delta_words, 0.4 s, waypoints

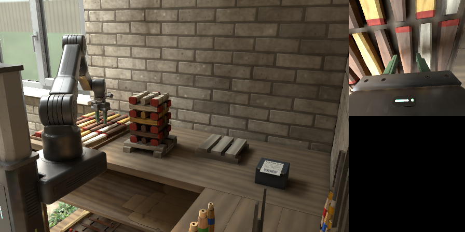R -437 560 1734, 0 100 -1, 87 0 -48, 47. Base. Camera 625, 0 29 96, 100 -1 0

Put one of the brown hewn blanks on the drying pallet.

R down 33 away 1 tipaway 1 B500500500
